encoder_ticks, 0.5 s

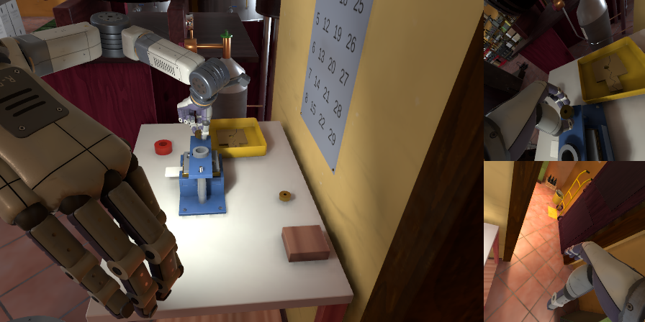R joints 97 13 -57 79 55 -106 52, 624 -35 398, 0 0 -100, 100 0 0, 96, tips 15 -12 123, 21 106 124, 4 106 125, -13 107 122, -28 104 102. L joints 106 83 -114 98 75 -116 154, 370 577 127, 0 0 -100, 78 -62 0, 27, tips 15 -25 124, 24 -67 125, 6 -68 126, -10 -40 66, -22 -39 60. Torso joints 638. Base. Camera 785 -161 598, -30 77 -56, 92 38 3
3152,2196,1396,2941,2675,846,2639,96,15,-12,123,21,106,124,4,106,125,-13,107,122,-28,104,102,3255,2989,752,3159,2904,732,3795,27,15,-25,124,24,-67,125,6,-68,126,-10,-40,66,-22,-39,60,638,0,0,2048

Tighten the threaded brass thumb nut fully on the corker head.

3153,2196,1397,2942,2675,845,2640,96,15,-12,123,21,106,124,4,106,125,-13,107,122,-28,104,102,3256,3023,757,3227,2820,762,3669,8,17,-48,117,22,-55,123,5,-57,121,-10,-40,62,-20,-40,56,638,0,0,2048
